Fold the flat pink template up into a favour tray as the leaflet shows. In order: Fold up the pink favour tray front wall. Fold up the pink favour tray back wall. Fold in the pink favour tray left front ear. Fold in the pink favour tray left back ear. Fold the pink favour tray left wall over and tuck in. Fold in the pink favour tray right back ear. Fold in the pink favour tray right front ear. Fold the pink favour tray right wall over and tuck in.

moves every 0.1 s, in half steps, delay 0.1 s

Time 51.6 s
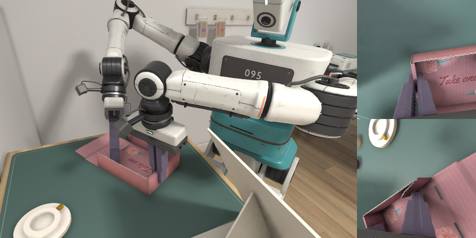C529 R461602366508583445472555579000e451517473 L493601354505600507415500553006e563537334

R451466556501492504500
R450448544507492500500
R473434538515488497500
R503432539521486495500
R535454554523484494500
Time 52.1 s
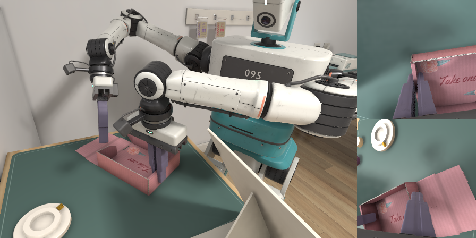C529 R451591379511585449462551577000e453525488 L493601354505600507416500554005e563537334

R559484571523484494500
R569500578524484496500
R568504577524484496500
R561524570524484493500
R547544557523484494500
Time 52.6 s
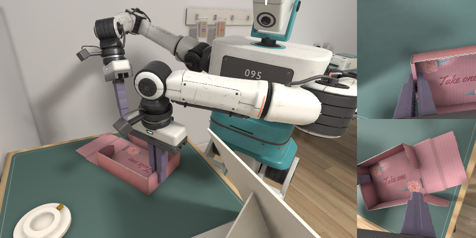C529 R466585398521593470452537580000e456525493 L493601354505600507416500554005e563537334

R528552534517488496500
R505550514509494496500
R469538507503494500500
R439526503498494504500
R436518481495494503500
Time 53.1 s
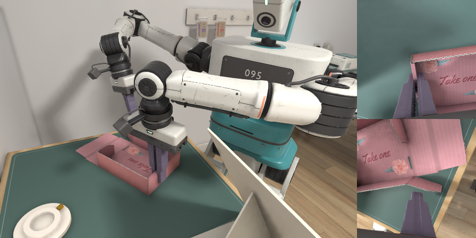C529 R470597406526595483445529579000e454527492 L493601354505600507416500554005e563537334

R448518453496494505500
R475516432497494507500
R501516424496494505500
R523510435495494503500
R538502454495494503500
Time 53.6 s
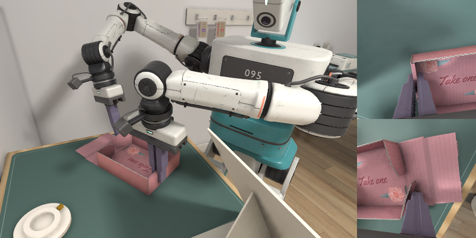C529 R460602393524596482439529574000e452518477 L493601354505600507416500554005e563537334

R549500473495494503500
R556502490495492503500
R549500505493492505500
R537500511495494503500
R518500509496492505500
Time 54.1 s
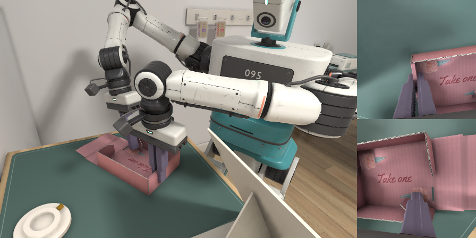C529 R472603387521596480433529568000e453513471 L493601354505600507416500554005e563537334

R500500503495488506500
R463494496495488506500
R429490496495492506500
R425488511491494516500
R436490530489496527540
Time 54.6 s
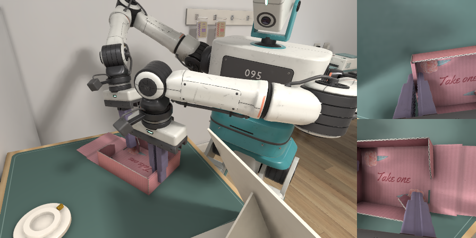C529 R467601387517596477426528561000e453515475 L493601354505600507416500554005e563537334

R440490532486498532540
R434494524484498533540
R430500512487496534540e503556549 L500502500501498502500
R432502504488496532540e501556536 L500500500502498503500
R442502501489498527538e502548528 L499500498502500503500
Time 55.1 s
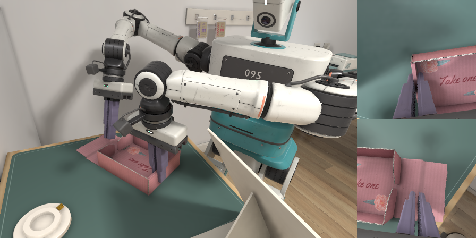C529 R449599394492593464418514555017e454527492 L493601354504600508416500554005e563537333

R460502501492500520500
R478502500495500511500 L500500500
hold
hold
hold
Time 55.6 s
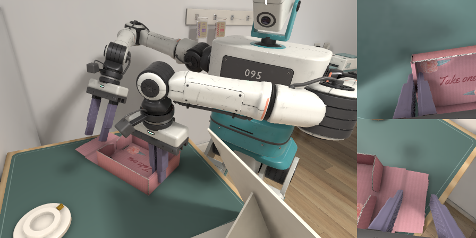C529 R439600394478588458416505553055e455537497 L493601354503600508416498554005e564537332

R500516497498500497500
R498530494497500492500
R498526494
R504512495499500498500
R511510492
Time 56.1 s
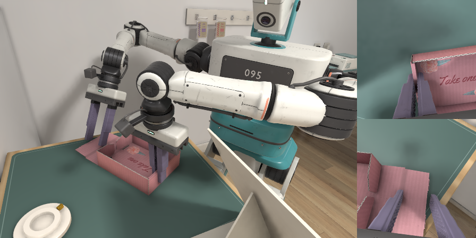C529 R439604393481588457416508553055e455536497 L493601354503600508416498553005e564537332

R519508489
R521498488499498498500
R516490491 L500500500500500500500
R511478492499500498500 L497502502500500500500
R513470494 L495504503499500498500
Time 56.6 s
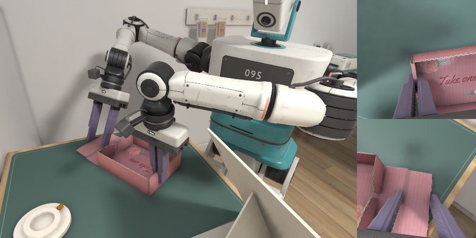C529 R441603392479588458416506554056e454532495 L494601354504600508416499554006e564537332

R519468489
R523470484498498497500
R528470481497498495500
R532474480495498493500
R531478481
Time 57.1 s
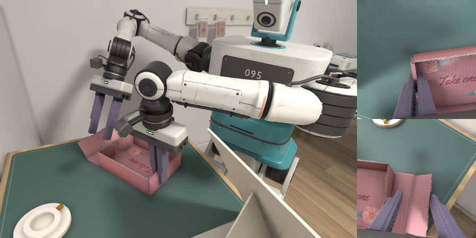C529 R445594389480588457416507554055e455525492 L493601354505600507416501554005e563537333

R534478479
R537474476 L498504504
R537468476500500500480
R533472477
R531480478
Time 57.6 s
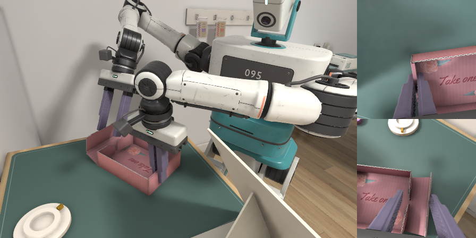C529 R455587383481588457416508554055e457514486 L493601354505600507416501554005e563537334

R536490475
R542500473501500502500
R539512475503500505500
R532522480505498507500
R526530484505498507500e505480448
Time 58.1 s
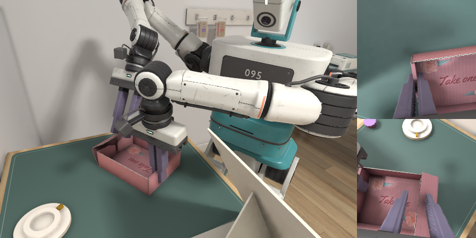C529 R465585377479588458416505554035e460503474 L493601354505600507416501554005e563537334

R516536489503500505500e494498453 L498504501
R510538493502500503500e484516467
R505534497e485518479
R502522499
hold
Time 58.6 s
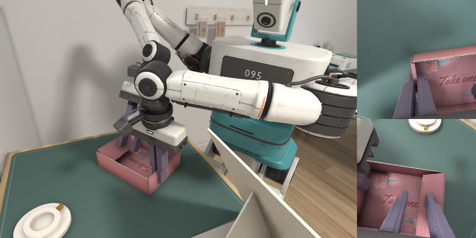C529 R469594374474588460415500553035e459502462 L493601354505600507416500554005e563537334

hold
hold
R495506503495500493500
R489512505491500487500
R482510510489500481500
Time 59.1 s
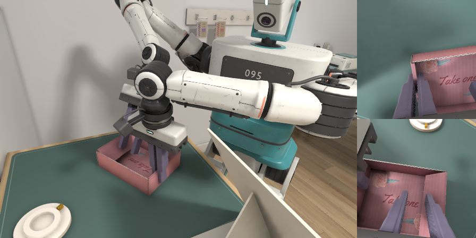C529 R469595374476588459415502553035e457504464 L493601354505600507416500554005e563537334

R478504513489500481500
R478502513492502489500
R480504514497502495500
R484512509501500502500
R489520505505500507500
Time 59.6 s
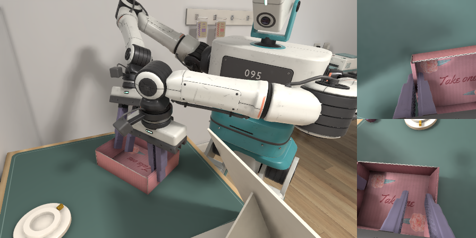C529 R465597377489587451417519552034e453516479 L492601355504600508416499554005e563537333

R492526506507502510500
R490530507510502510500
R489528508512502514500
R489528508512502514500
R489526508512500514500
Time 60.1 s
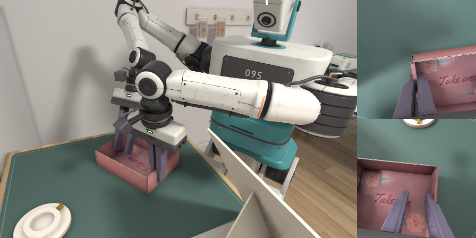C529 R464599377481587456416508553033e454511472 L492601355504600508415499553006e563537334

R489522508512500514500
R490520507511502512500
R490518507509502509500
R490518507
R492520506
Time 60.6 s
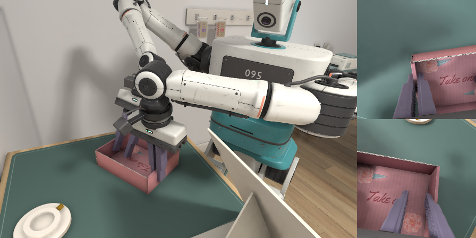C529 R463601378470588463415493553034e457505462 L492601355504600508415499553006e563537334

R492524506502502499500
R490528507
R490528507500504497500
hold
hold
hold
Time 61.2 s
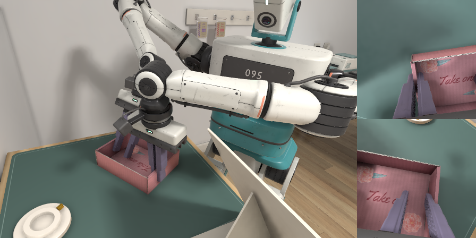C529 R463601378470588463415493552034e456505462 L492601355504600508415499553006e563537334

hold
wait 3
R498514501497504492500
R507500495495504489500
R513490491495502489500
R515480490
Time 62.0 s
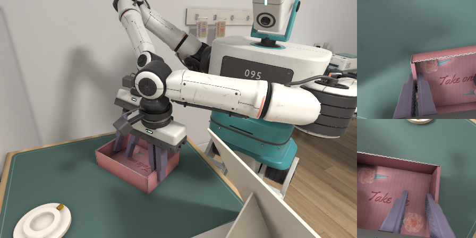C529 R464601377474589462415498553035e456506464 L493601355504600508416500554005e563537334

R510484493
hold
hold
R499500498499500498500
hold
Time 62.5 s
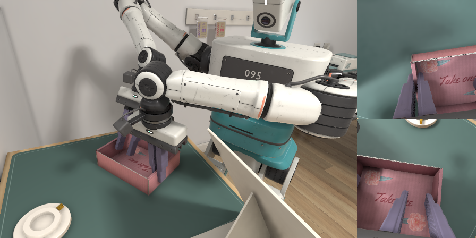C529 R466598376475588461415500553035e457505465 L493601355505600507416500554005e563537333

R500500500
hold
hold
R499464498e506494515 L502504499500500500535
R497428500e513488532
R489418508e514492544
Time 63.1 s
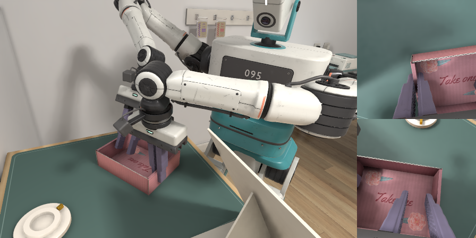C529 R466595376475588460415500553035e457505466 L493601355505600508416500554005e563537333

R475426517500500500540e508504550
R458436524500500500540e503520557
R447444532500500500540e500530556 L499494498
R443448537501502502539e498534553 L499458498
R445450536 L503422498500500500540
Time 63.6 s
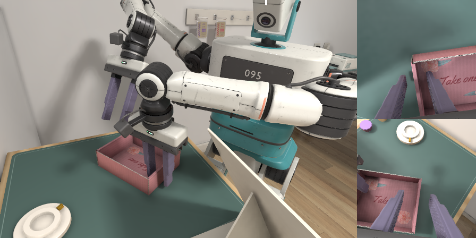C529 R457575381476588460415501553062e459508482 L493601354505600508416500554040e563537333

R455460529500500500500 L515410494
R468472520 L524410486
R482486510 L534414479
L539422475
L534440479e526464492
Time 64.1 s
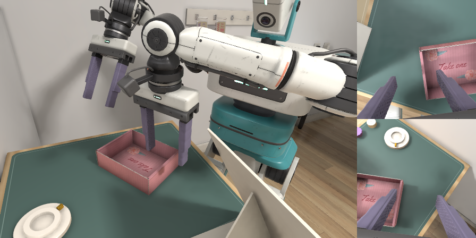C529 R447566388476588460415501553080e458515490 L498578351504600507416500554080e567525333

L526456484e522466497
L513478491e513478501
L503494498e504492502
Le498500501
hold
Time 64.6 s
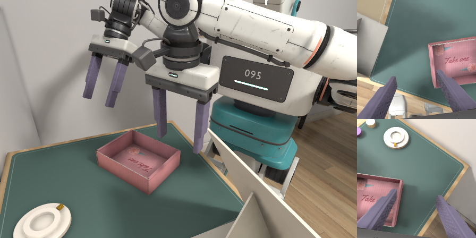C529 R447566388475588460415500553080e459514490 L503568348504600508416500554080e573518332

hold
hold
hold
hold
hold
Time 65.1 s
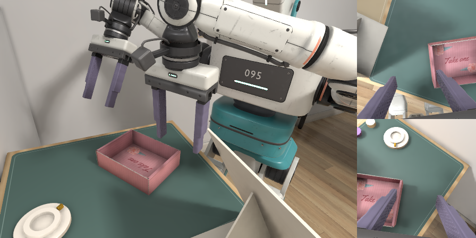C529 R447566388475588460415500553080e459514490 L503568348505600508416500554080e572519332

hold
hold
hold
hold
hold
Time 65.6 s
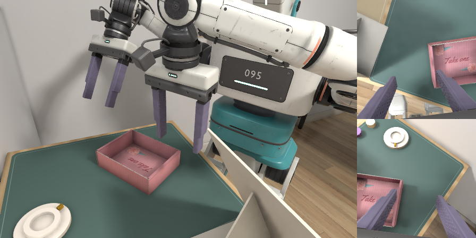C529 R447566388475588460415500553080e459514490 L503568348505600508416500554080e572519332

done
